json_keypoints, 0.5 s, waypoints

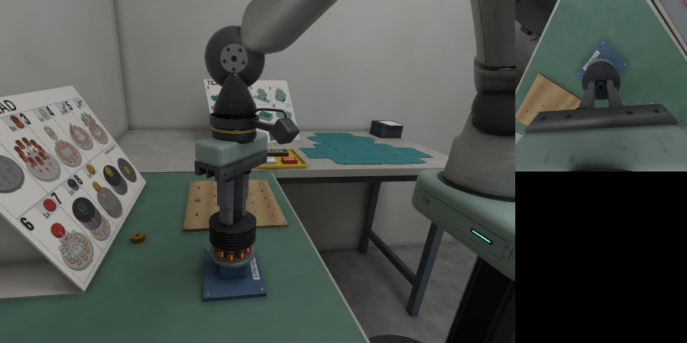R 563 79 915, 0 0 -100, 68 73 0, 21. Base. Camera 588 476 1133, -14 -93 -35, -99 14 4
{"arm": {"points": [563.2, 79.1, 1035.2, 549.3, 64.2, 915.2, 577.2, 94.4, 915.2]}, "base": [0.0, 0.0, 0.000]}

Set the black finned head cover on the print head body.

{"arm": {"points": [563.0, 79.1, 1025.5, 550.9, 66.1, 905.4, 575.5, 92.5, 905.5]}}
